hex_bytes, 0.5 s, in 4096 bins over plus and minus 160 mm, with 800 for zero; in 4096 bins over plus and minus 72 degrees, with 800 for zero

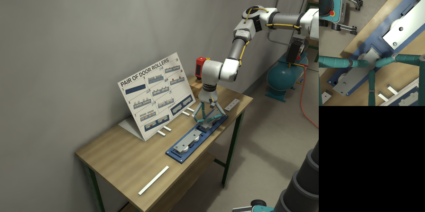R 210 763 881, 0 100 0, -89 0 45, 16, tips 0 -14 168, 12 8 168, -13 7 168. Base. Camera 801, -1 60 80, 100 1 0

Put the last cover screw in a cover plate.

26D73D7C07F9807416E78800800800800800800800800800800800800
